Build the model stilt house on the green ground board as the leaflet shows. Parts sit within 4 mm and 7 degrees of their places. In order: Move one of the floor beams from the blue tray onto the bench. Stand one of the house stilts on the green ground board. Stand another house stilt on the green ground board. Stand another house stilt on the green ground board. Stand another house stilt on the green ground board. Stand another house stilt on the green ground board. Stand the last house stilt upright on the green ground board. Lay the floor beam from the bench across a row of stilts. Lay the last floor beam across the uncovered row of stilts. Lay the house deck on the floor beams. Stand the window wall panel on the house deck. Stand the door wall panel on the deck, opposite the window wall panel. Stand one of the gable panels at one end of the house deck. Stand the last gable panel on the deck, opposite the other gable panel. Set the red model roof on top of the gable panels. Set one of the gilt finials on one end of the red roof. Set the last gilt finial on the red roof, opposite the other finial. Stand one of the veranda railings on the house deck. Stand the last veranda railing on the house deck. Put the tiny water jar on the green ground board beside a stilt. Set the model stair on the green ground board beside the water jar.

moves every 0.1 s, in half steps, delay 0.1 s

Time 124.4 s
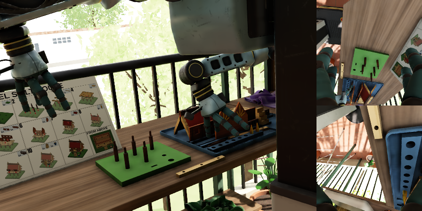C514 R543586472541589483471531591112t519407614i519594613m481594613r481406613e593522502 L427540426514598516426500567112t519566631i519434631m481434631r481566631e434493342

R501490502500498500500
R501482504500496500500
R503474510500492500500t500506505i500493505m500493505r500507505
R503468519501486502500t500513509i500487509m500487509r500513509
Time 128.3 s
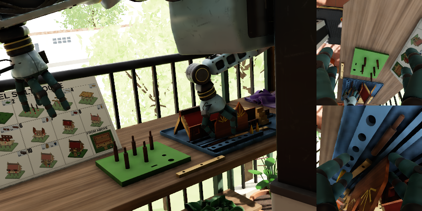C514 R546593503534593511414526544060t519462631i519538631m481538631r481462631e597512508 L427540426514598516426500567112t519566631i519434631m481434631r481566631e434493342

R507502502
R512500505
R519498510
R526498515
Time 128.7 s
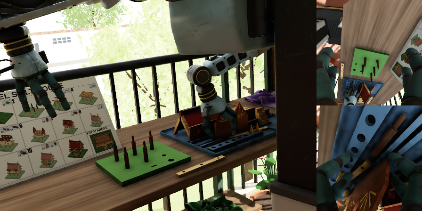C514 R546593503534593511414526544060t519462631i519538631m481538631r481462631e597512508 L427540426514598516426500567112t519566631i519434631m481434631r481566631e434493342

R528498518
R531500518
R532500520
R531500518
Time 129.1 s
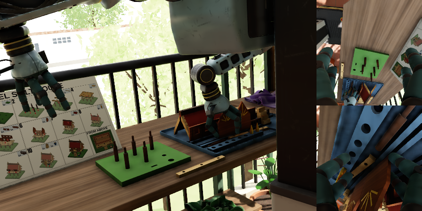C514 R550593506534593511414526544060t519462631i519538631m481538631r481462631e601510508 L427540426514598516426500567112t519566631i519434631m481434631r481566631e434493342

R527500517
R520500512
R515498508
R509498505
